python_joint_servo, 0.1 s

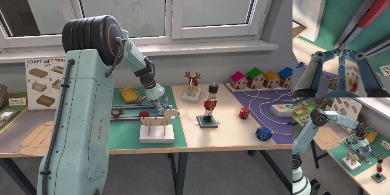R joints 20 23 90 -20 50 0, 496 -264 54, -3 -35 -94, 99 -11 1, 0, tips 0 -10 146, 5 5 145, -6 5 144. Torso joints 61. Base. Camera -144 -137 537, 84 -6 -53, -11 -99 -5
arm.servo_j([0.347, 0.407, 1.568, -0.353, 0.881, -0.007])
arm.gripper.move(0.000)
arm.move_thumb(0.000, -0.010, 0.146)
arm.move_index(0.005, 0.005, 0.145)
arm.move_middle(-0.006, 0.005, 0.144)
torso.move(0.061)
base.move(0.000, 0.000, 0.000)

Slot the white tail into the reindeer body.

arm.servo_j([0.351, 0.356, 1.584, -0.339, 0.890, -0.086])
arm.gripper.move(0.027)
arm.move_thumb(0.000, 0.016, 0.129)
arm.move_index(-0.020, -0.015, 0.121)
arm.move_middle(0.017, -0.014, 0.123)
